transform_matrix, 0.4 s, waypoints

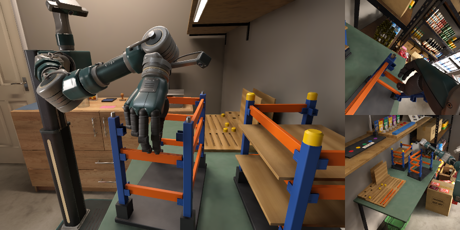R 568 -597 220, -3 -2 -100, -15 -99 3, 13, tips 15 33 125, 24 61 125, 6 61 126, -10 41 66, -21 39 59. Base. Camera 630 -951 400, -7 95 -31, 100 6 -2
matrix: 0.988 -0.153 -0.026 0.568 -0.153 -0.988 -0.023 -0.597 -0.022 0.027 -0.999 0.220; gripper: 0.013; thumb: 0.015 0.033 0.125; index: 0.024 0.061 0.125; middle: 0.006 0.061 0.126; ring: -0.010 0.041 0.066; little: -0.021 0.039 0.059
base: 0.000 0.000 0.000

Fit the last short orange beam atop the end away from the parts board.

matrix: 0.952 0.261 0.159 0.617 0.267 -0.963 -0.022 -0.508 0.148 0.063 -0.987 0.282; thumb: 0.014 0.033 0.125
